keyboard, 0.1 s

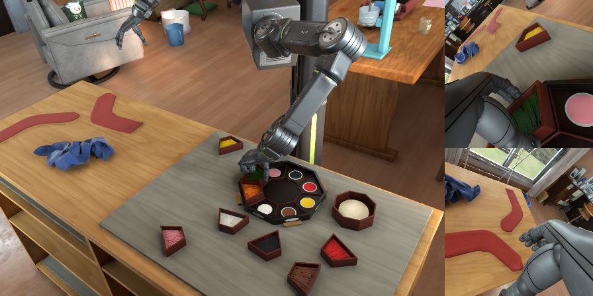R -394 546 1446, 0 100 0, -100 0 -10, 81, tips 13 -10 103, 18 89 104, 3 90 105, -11 90 102, -24 88 86. L 35 779 910, 0 100 1, 80 0 -61, 54, tips 13 -6 105, 20 -72 105, 5 -72 105, -8 -33 51, -18 -33 46. Base. Camera 1681, -5 59 80, 100 9 0

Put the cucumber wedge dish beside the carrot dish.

L> f1 z2 index 0 -2 0 middle 0 -1 0
